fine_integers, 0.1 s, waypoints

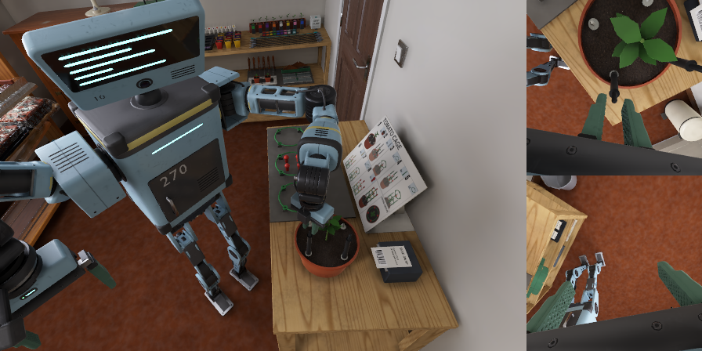R 383 -376 542, 0 0 -100, 0 -100 0, 110. L 473 138 271, 0 1 -100, 100 1 0, 22. Base. Camera 730 -242 973, -53 45 -72, 71 70 -9
38287,-37575,54231,-31409,11,-42,11000,47328,13770,27100,-22104,-22236,-112,2169,0,0,0

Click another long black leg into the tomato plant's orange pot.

38314,-37586,54156,-31420,-4,-33,11000,46996,14290,29640,-22210,-22157,40,2168,43,-17,-7
